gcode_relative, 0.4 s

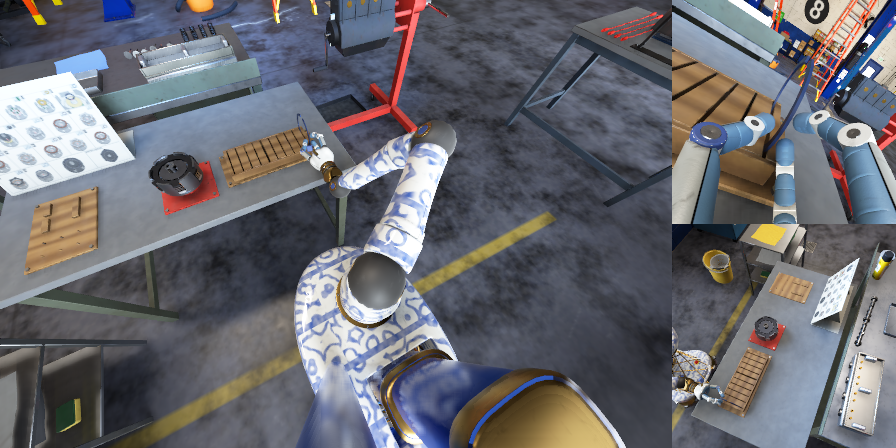R 657 -105 72, 100 -1 -1, -1 -100 0, 20, tips 0 -18 146, 16 9 147, -14 10 146. Base. Camera -3 122 688, 42 -21 -88, -45 -89 0

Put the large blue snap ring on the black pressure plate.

G91 G1 X1.5 Y-0.4 Z0.0 A0.0 B0.0 C0.0 S11.5
M100 (thumb) 0.0 4.5 -0.2
M100 (index) -4.4 -2.7 0.2
M100 (middle) 3.5 -1.9 -0.3
